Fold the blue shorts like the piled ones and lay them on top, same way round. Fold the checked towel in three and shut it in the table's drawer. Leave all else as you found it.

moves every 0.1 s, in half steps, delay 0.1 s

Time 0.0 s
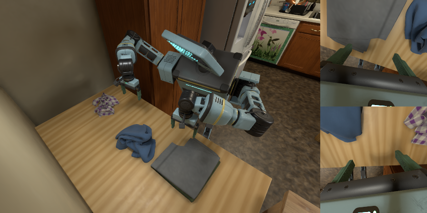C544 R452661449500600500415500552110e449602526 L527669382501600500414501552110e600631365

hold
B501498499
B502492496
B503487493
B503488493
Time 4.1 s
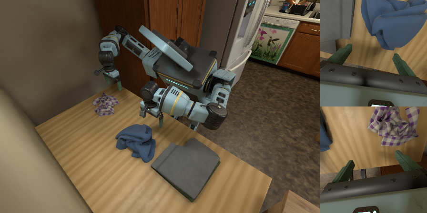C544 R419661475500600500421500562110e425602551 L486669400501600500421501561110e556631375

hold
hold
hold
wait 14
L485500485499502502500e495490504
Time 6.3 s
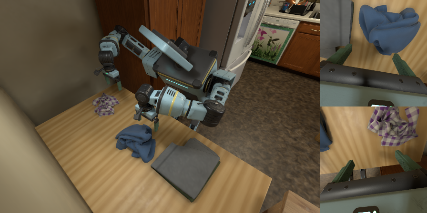C544 R419661475500600500421500562110e425602551 L478669392499600498422500563110e553628377

L442500435494506506500
L442502438494504506500
L442504438493504505500
L442512438493502505500
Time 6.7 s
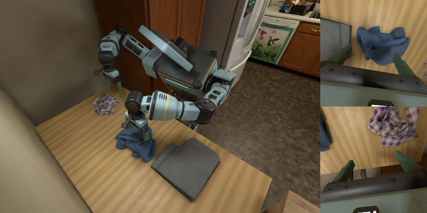C544 R419661475500600500421500562110e425602551 L466669378495600495424500566110e545629381

L445520442494500506500
L457524453494500506500
L470522466494500506500
L484512483
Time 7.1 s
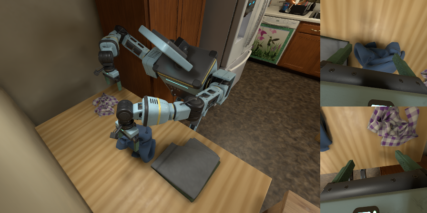C544 R419661475500600500421500562110e425602551 L456673366492599491425500566110e535631389

L494504494497500501500
hold
hold
hold
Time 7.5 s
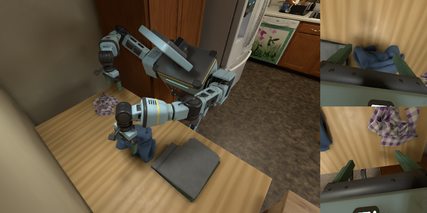C544 R419661475500600500421500562110e425602551 L454674365491599489425500566110e533632390

L504500500 B501500499
L510500503 B504500498
L515500506500498500500 B507500497
L520502506 B509500496
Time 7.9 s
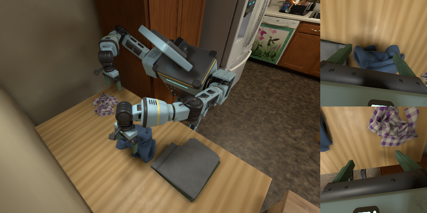C544 R418661475500600500422500562110e424602551 L455673365491599489425500566110e533632388

L523500508 B511499495
L527498512500498500500 B513499494
L529500513501496498500 B514500494
L532502512503496499500 B514500493
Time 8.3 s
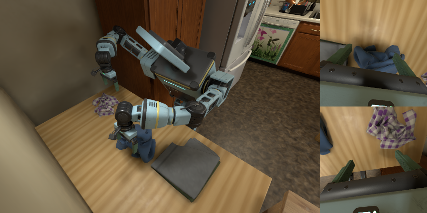C544 R414661473500600500423500563110e422602550 L454674365491599489425500566110e535632380

L533500511 B514500493
L532498512500498500500 B514499493
L529498513 B514499494
L526500511500498500500 B513500494
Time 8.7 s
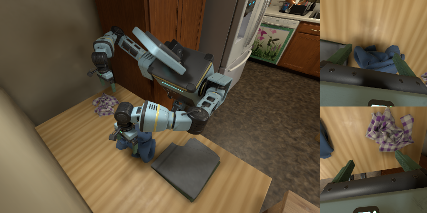C544 R410661471500600500424500565110e419602547 L455674365491599489425500566110e536632370

L522500509 B510500495
L519500508501498498500 B508500496
L514498507 B506500497
L507500504
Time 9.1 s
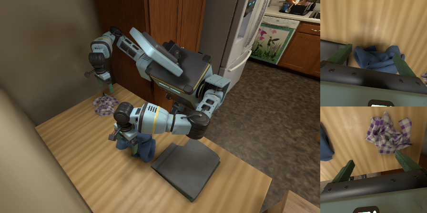C544 R407661469500600500425500566110e417602546 L454674365491599490425500566110e535632364

hold
hold
hold
hold
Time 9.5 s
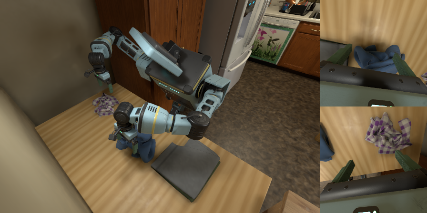C544 R406661469500600500425500566110e416602546 L455674365491599490425500566110e535632363

hold
hold
hold
L501516503505498496465
L504534505511498492500
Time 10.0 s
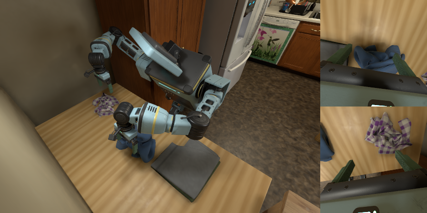C544 R406661469500600500425500566110e416602546 L455674365491599490425500566110e535632363

L505552507515496488500
L507560508519494485500
L508566511520494483500
L508566511520494483500
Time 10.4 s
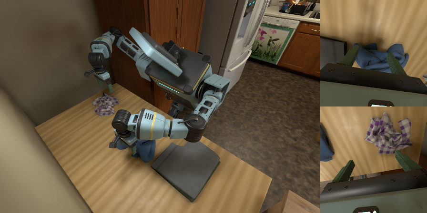C544 R406661469500600500425500566110e416602546 L456684366500600501423500564075e532638364

L506566510520496483500
L506562510520496483500
L504552509516496486500
L503536506512496490500
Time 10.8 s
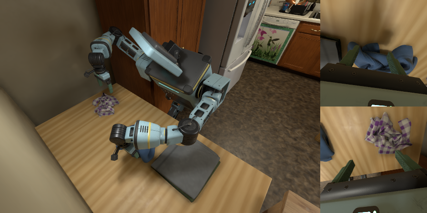C544 R406661469500600500425500566110e416602546 L457698368512598516420500561075e527647366

L503518504
hold
L500500500500500500500
hold
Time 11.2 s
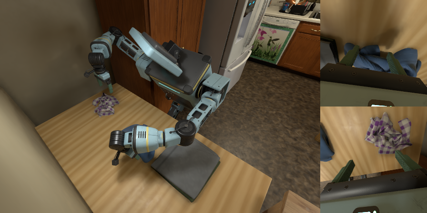C544 R406661469500600500425500566110e416602546 L458703369516596522419500559075e525650367

hold
L501510503500502500489
L503520506500504500500
L504524509500506500500
